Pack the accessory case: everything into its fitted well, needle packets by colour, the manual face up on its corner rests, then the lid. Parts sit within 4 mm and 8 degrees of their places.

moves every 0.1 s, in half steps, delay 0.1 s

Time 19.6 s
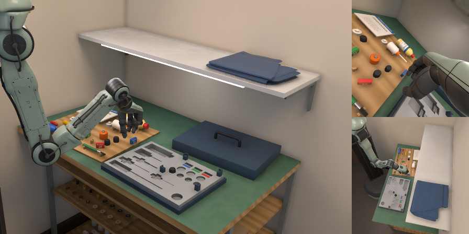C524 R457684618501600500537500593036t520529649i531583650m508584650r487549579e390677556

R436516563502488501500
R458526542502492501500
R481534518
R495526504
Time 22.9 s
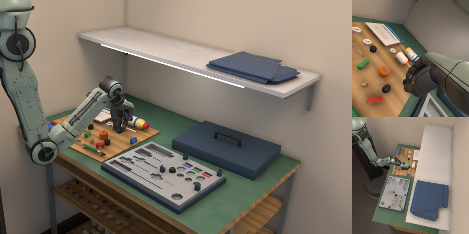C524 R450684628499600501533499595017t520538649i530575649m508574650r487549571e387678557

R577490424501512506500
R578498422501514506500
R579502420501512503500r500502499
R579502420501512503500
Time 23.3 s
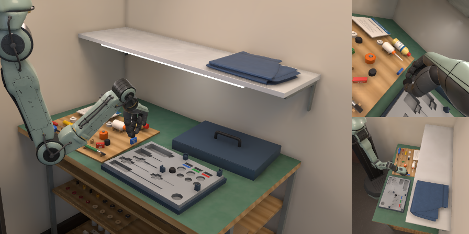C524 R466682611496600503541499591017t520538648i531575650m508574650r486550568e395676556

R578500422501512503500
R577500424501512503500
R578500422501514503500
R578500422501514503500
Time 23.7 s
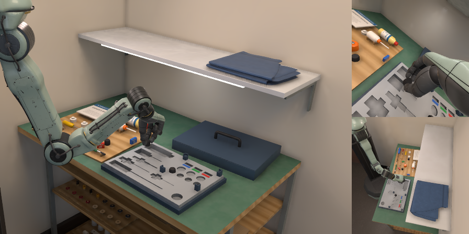C524 R483682594493600505549499587017t520538648i531575650m508574650r486552568e405674553

R577500424501512503500
R577500424501512503500
R578500422499514502500
R575502423499514502500
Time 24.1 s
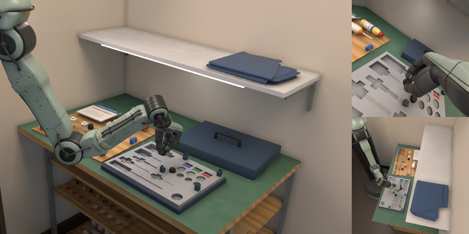C524 R500682577491599508557499582017t520538648i531575650m508574650r486552568e417670548

R572512428501512503500
R564526437501510503500
R541536460
R517540485499504497500
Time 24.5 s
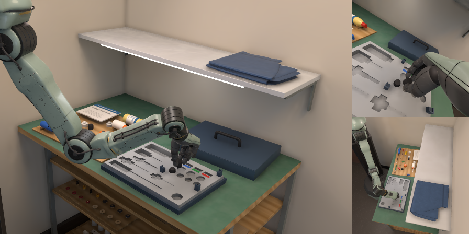C524 R515686561488599509564500577017t520538648i531575650m508574650r486552568e427664541

R504526498
hold
hold
R498512499498500499500
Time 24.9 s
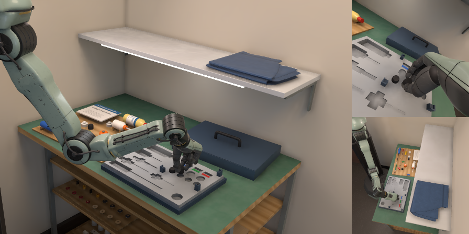C524 R516690561490599509565500576017t520538648i531575650m508574650r486552568e427664540

R496520499
R496518499
R498510499
R504504498
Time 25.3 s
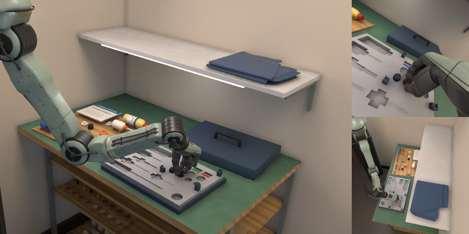C524 R515693560490599509565500576017t520538648i531575650m508574650r486552568e425665541

R505502496499500497500
R500502500494500491500
R495504504490500486500
R493506507488500485500
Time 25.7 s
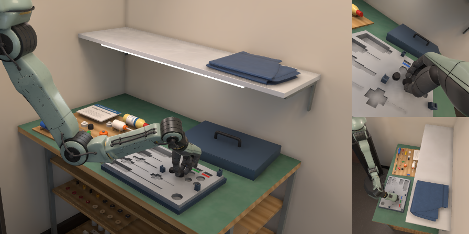C524 R516694560494600506565499576017t520538648i531575650m508574650r486552568e424666541

R494506506489500488500
R495504504
hold
hold
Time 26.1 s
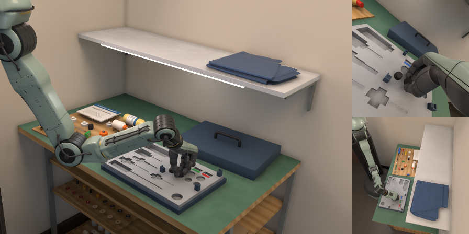C524 R515695561501600500565499576017t520538648i531575650m508574650r486552568e419668543

R500502500t500508498i499497499m500497499
R500504500t500503500i500499500m500499500
Rt500499500i500501500m500501500
hold
Rt500499500i500501500
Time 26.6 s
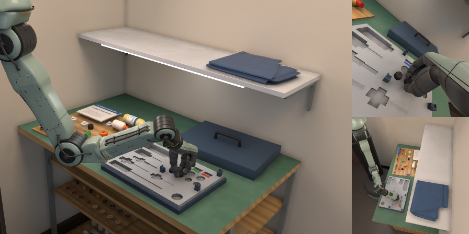C524 R515695561501600500565499576019t519537649i531576650m509575650r486552568e419668543

Rt500498500i500501500m500501500
Rt500496500i500503500m500503500
Rt500494500i500504500m500504500
Rt500494500i500502500
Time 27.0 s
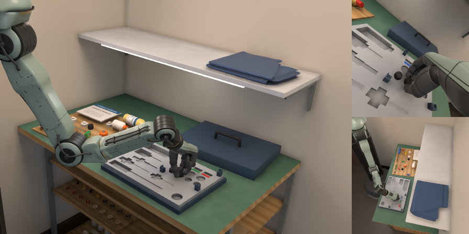C524 R515695561501600500565499576023t519536648i531578650m509577650r486552568e419668543

R500500500i500499500m500501500
R497482501t500493501i500503500m500504500r500498504
R492460504500502500500t500493501r500497507
R474446521500504500500t500498500r500497508
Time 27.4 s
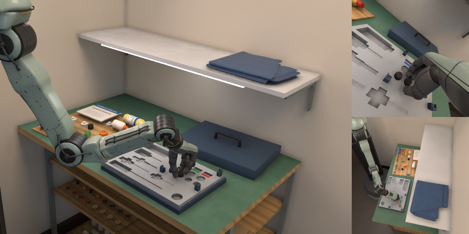C524 R515693561501600500565499576033t519529649i531581650m509581650r486550570e419668543

R450446539500506500500t500501500r500499507
R431466553500510500500r500500505
R419488561501510503500
R415500564501510503500t500501500
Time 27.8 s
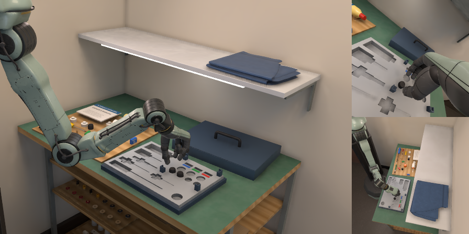C524 R503684570502600500569499572036t519528649i531583650m509583650r486549579e410672548

R418502563499510502500
R418502563502510501500
R416500565502510501500
R416500565501512503500
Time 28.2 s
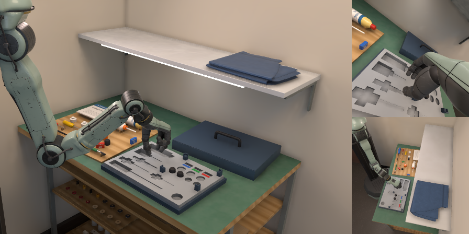C524 R487684582501600500574499567035t519529649i531583650m509583650r486549579e397676551

R418500563501512503500
R419500561502510501500
R419500561502510501500
R419502561502510501500
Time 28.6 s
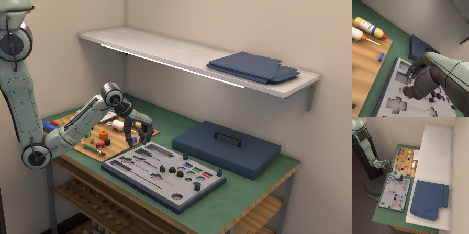C524 R468683596501600500580500560035t519529649i531583650m509583650r486549579e383678551

R423502559502508501500
R428500555501508503500
R429500554501508503500
R431504553502508501500
